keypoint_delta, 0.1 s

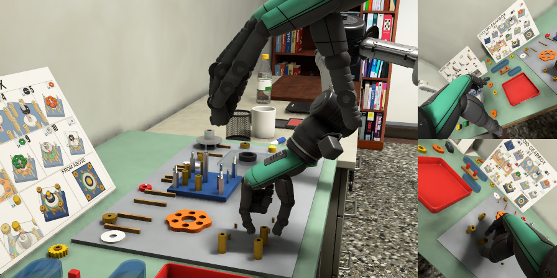R 95 367 727, 0 100 0, -99 0 11, 15, tips 15 26 125, 15 68 126, 6 43 74, -10 40 66, -22 39 60. L 74 102 434, 0 100 0, 98 0 -22, 96, tips 15 12 123, 21 -106 124, 4 -106 125, -13 -107 122, -28 -104 102. Base. Camera 408, 0 28 96, 100 -1 0

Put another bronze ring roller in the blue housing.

R500502500500501500500501500t500499500i500500500m500500500r500500500l501500500 L500500500 B500500500
